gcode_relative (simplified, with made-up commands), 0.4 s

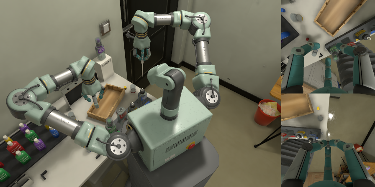R 485 -156 1184, 2 -3 -100, -9 -100 3, 7, tips 0 -11 146, 10 6 146, -11 6 146. L 389 182 1115, 0 -1 -100, 31 -95 1, 51, tips 0 33 146, 29 -17 146, -29 -17 146. Base. Camera -306 306 1958, 56 -31 -77, -51 -86 -2

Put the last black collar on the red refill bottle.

T1 G91 G1 X-49.4 Y71.8 Z25.9 A0.2 B0.3 C0.0 S0.0
T2 G91 G1 X52.2 Y81.3 Z-9.5 A0.2 B0.1 C-11.3 S51.0
